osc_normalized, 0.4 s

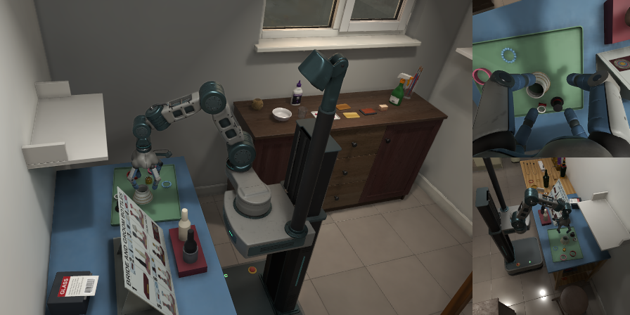R 454 -225 147, 0 1 -100, 85 52 0, 83, tips 0 -51 157, 51 0 157, 0 51 157, -51 0 157. Base. Camera 543 1027 1211, -28 -75 -60, -95 29 8

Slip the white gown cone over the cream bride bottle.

[0.092, -0.282, -0.255, -0.011, -0.001, -0.113, -0.05, 0.000, 0.000, 0.000, 0.000, 0.000, 0.000, 0.000, 0.000, 0.000, 0.000, 0.000, 0.000, 0.000, 0.000, 0.000]
